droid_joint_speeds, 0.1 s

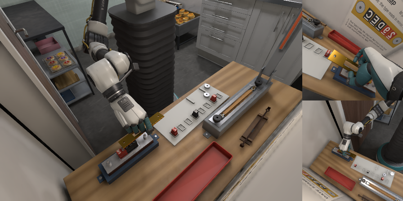R joints 23 37 84 43 -59 -5, 573 -453 87, 19 7 -98, 98 2 19, 19, tips 17 23 107, 17 69 108, 6 45 63, -10 43 56, -22 42 51. Torso joints 396. Base. Camera 848 -593 551, -57 38 -73, 62 78 -8

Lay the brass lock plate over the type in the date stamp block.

[0.24, 0.22, -0.65, 0.62, 0.33, -0.73, 0.96, 0.000, 0.000, 0.000, 0.000, 0.000, 0.000, 0.000, 0.000, 0.000, 0.000, 0.000, 0.000, 0.000, 0.000, 0.000, 0.000, 0.000, 0.000, 0.00]
